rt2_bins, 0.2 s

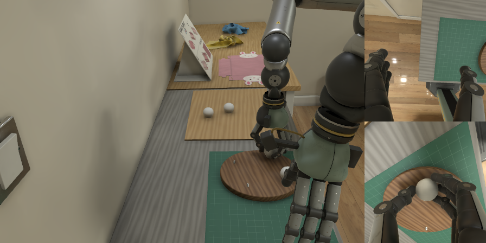R 462 -111 50, 1 1 -100, -91 41 -1, 36, tips 0 -25 145, 23 18 146, 0 29 147, -23 18 146. L 484 346 220, 26 -1 -97, 0 -100 1, 126, tips 0 76 145, 23 -74 147, 0 -74 147, -23 -74 147. Base. Camera 599 802 617, 12 -88 -45, -99 -10 -7

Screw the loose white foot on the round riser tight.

0 127 127 128 128 129 38 211 128 126 128 128 129 128 128 129 128 128 129 128 128 128 128 128 128 128 0 128 128 128 128 128 128 128 128 128 128 128 128 128 128 128
